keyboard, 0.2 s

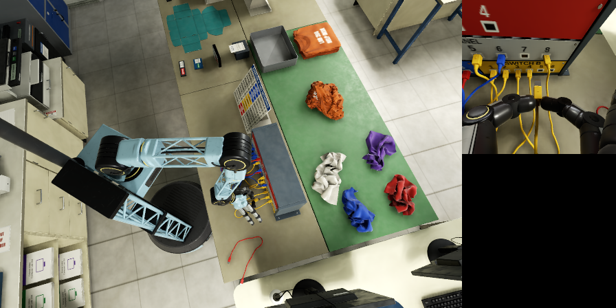R 59 1532 306, 69 72 4, 14 -8 -99, 6, tips 0 -17 158, 30 125 156, 0 12 161, -30 126 155. Camera 1659, -5 93 37, 100 5 0

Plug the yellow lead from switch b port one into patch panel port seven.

> d22 f7 w20 q2 x6
